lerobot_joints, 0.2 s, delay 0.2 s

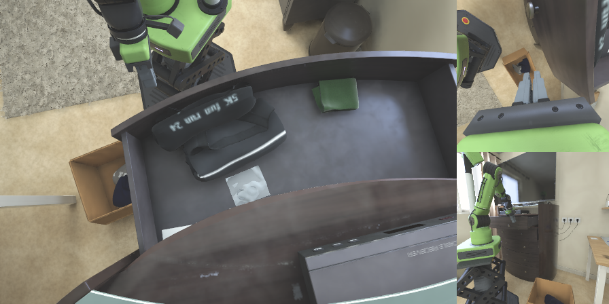R joints 40 26 111 134 40 29 86, 274 208 1036, 27 21 -94, 66 67 34, 9. Torso joints 192. Camera 400 503 1637, -14 -8 -99, -54 84 1
{"j1.pos": 40.3, "j2.pos": 25.8, "j3.pos": 111.0, "j4.pos": 133.9, "j5.pos": 39.9, "j6.pos": 28.5, "j7.pos": 85.7, "grip.pos": 9, "t1.pos": 192.3}

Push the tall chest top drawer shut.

{"j1.pos": 19.6, "j2.pos": 21.3, "j3.pos": 104.1, "j4.pos": 127.7, "j5.pos": 37.3, "j6.pos": 29.8, "j7.pos": 102.6, "grip.pos": 0, "t1.pos": 192.4}
